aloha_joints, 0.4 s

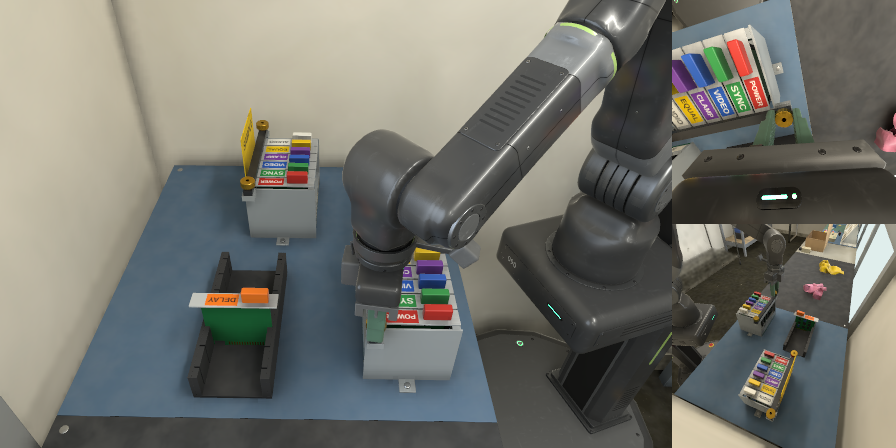R joints -20 33 87 0 59 -132, 532 104 147, 0 0 -100, 47 88 0, 24. Torso joints 427. Camera 713 471 650, -25 -72 -64, -95 32 1
[-0.351, 0.572, 1.527, 0.002, 1.037, -2.302, 0.22, 0.427]

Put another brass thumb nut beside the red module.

[-0.350, 0.575, 1.524, 0.006, 1.042, -1.452, 0.00, 0.426]
